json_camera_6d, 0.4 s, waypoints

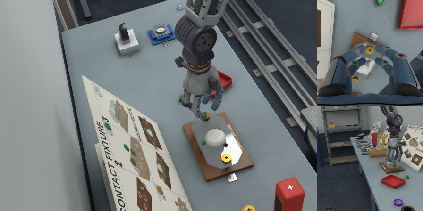R 126 5 1131, 16 67 72, 74 -57 36, 22, tips 18 -18 147, 18 20 147, -18 20 147, -18 -20 147. Base. Camera 924, -16 -67 -72
{"arm": {"position": [0.126, 0.005, 1.131], "rotation": [-0.654, -0.476, 0.589, 0.739, -0.567, 0.363], "gripper": 0.022, "thumb": [0.018, -0.018, 0.147], "index": [0.018, 0.020, 0.147], "middle": [-0.018, 0.020, 0.147], "ring": [-0.018, -0.020, 0.147]}, "base": [0.000, 0.000, 0.000]}

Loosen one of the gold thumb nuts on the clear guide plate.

{"arm": {"position": [0.132, 0.026, 1.151], "rotation": [-0.654, -0.476, 0.588, 0.740, -0.566, 0.364], "gripper": 0.014, "thumb": [0.018, -0.016, 0.147], "index": [0.018, 0.016, 0.146], "middle": [-0.018, 0.016, 0.146], "ring": [-0.018, -0.016, 0.146]}, "base": [0.000, 0.000, 0.000]}
